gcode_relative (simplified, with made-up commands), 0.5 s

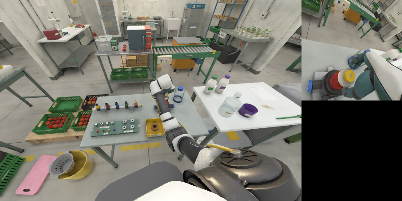R 559 -359 147, 0 0 -100, 66 -76 0, 57, tips 15 11 124, 24 83 125, 6 83 125, -10 41 64, -22 39 57. Base. Head -22 46. Camera 67 -34 685, 64 -26 -72, -38 -93 0

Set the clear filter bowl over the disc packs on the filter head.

G91 G1 X3.2 Y-9.6 Z28.5 A-0.2 B0.3 C17.1 S57.4
M100 (ring) 0.0 -1.3 1.6
M100 (little) -0.2 -0.1 1.6
